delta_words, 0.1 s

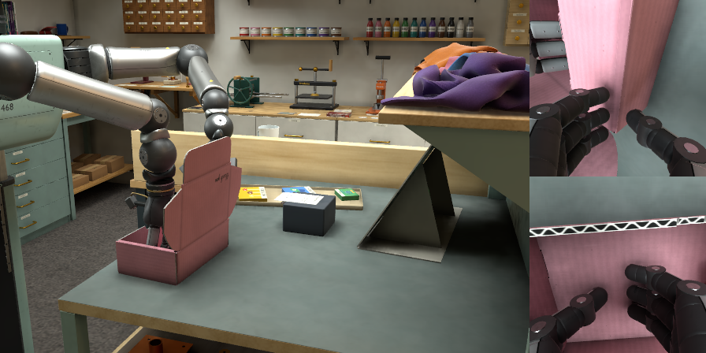R -217 483 1100, 2 100 2, 39 -2 92, 18, tips 0 -19 142, 23 16 145, 0 17 145, -23 16 145. L -123 415 1234, -1 72 -70, 29 67 68, 16, tips 0 18 145, 23 -17 146, 0 -16 146, -23 -16 146. Base. Camera 1352, 0 26 96, 100 0 0

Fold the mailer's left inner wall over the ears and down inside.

R left 1 down 14 away 2 tipaway 1 open 3t500500502i500502501m500502501r500503501 L left 1 down 7 near 4 tipaway 8 tipright 4t500500500i500498502m500500500r500500500 B500500500
